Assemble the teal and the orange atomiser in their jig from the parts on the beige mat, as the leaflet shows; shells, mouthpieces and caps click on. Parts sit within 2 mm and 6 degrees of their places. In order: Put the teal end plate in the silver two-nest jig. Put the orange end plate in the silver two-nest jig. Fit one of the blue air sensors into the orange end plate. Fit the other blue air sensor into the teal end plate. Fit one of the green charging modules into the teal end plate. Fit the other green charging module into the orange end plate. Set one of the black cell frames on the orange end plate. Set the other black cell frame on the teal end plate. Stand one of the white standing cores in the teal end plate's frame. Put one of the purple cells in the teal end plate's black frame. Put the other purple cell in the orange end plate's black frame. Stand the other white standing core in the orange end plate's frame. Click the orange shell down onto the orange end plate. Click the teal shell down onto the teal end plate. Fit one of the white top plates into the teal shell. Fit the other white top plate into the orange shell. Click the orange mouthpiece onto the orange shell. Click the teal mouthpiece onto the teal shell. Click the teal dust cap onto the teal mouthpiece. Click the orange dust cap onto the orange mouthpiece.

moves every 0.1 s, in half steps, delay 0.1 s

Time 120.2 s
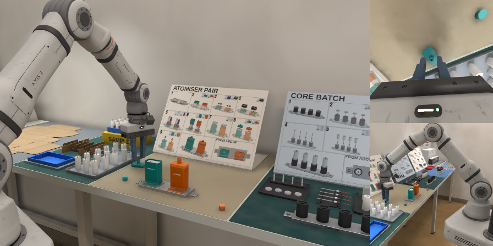C513 R465597531500600500424500435025e432484462

R500514500
hold
hold
R500498500500500500483
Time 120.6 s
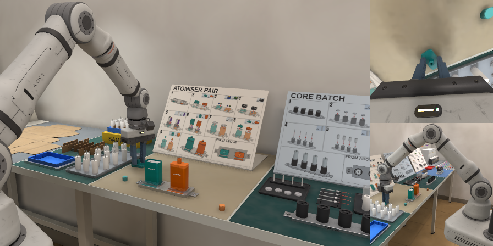C513 R465601531500600501424501435025e433486464

hold
hold
R500500500
hold
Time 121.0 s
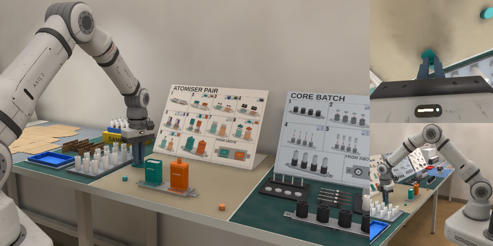C513 R465600531500600500424501435011e433486463

hold
R500500500500500500497
R500500500500500500497
R500500500500500500504
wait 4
R500474500
R501446496500502500500
R507420480500504500500
R516412459500504500500
